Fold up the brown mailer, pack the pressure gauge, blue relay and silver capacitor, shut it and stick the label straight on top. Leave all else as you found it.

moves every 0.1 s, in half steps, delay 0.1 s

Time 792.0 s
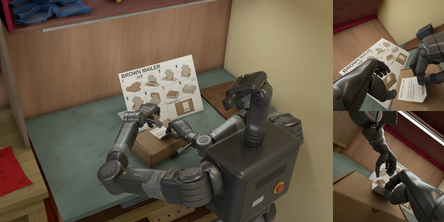C536 R510781597454571553459430558000t515541623i523551625m506552624r490543556l478542551e606749602 L494774613517589543468546417052t515487624i521420625m504420625r488419622l472417609e462748495

R499496502t500499500 L536540525e527516528
R498492503t500498500i500502500m500502500 L516536509502502501500
R498490503t500497500i500503500m500503500 L500520500
R498490503t500493500i500508500m500507500r500499501l500499501 L498508496
R498492503t500485500i500514500m500512500r500499502
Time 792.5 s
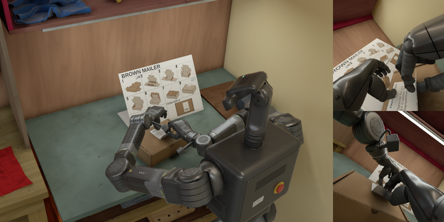C536 R510780597454571553459429558002t515538623i523554625m506555624r490543556l478542551e606749602 L500781618518588543465547419050t515485624i521420625m504420625r488419622l472417609e468752502

R498494503t500482500i500513500m500512500r500498506l501498505 Lt500503501
R500494500t500484500m500508501r500499504l501499503
R502494497t500489500i500504500m500504501r500499507l501499506 Lt500504501
R510492490r500499505 Lt500505501
R515492481t500498500l500499504 Lt499505501
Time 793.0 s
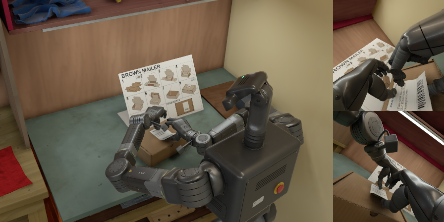C536 R509779598454571553459429558037t515517624i523568625m506568625r490541563l479540557e607748602 L500781618518588543465547419049t516484624i521420625m504420625r488419622l472417609e468752502

R524492473t500501500e503500500
R527492468498500499500t500503500r500500501 L500504497t495506500
R530490475492492487500t500504500 L501498496
R534490490486486475500t500498500i500506500m500506500 L504490491t494507500
R544484524474484474500t499490500i500512500m500512500 L525488468
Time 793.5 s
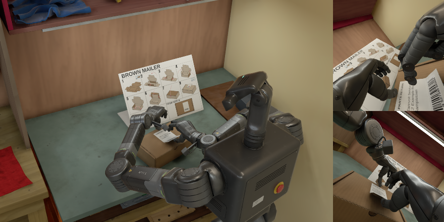C536 R515778593456575550454433558036t516518624i523569625m506569625r490540566l478539559e609748602 L500781617518589543465546418052t516487625i521420625m504420625r488419622l472417609e468752502

R554480552465486480500t499485500i500516500m500516500e607424521 L544492450t497503499
R561476567460488484500t500486500i500516500m500516500e621418512 L538504456t501498499
R559476563460490487500t500493500m500511500e609426498 L518512478t502496500
R537482541473494493500 L506504492
L506492492
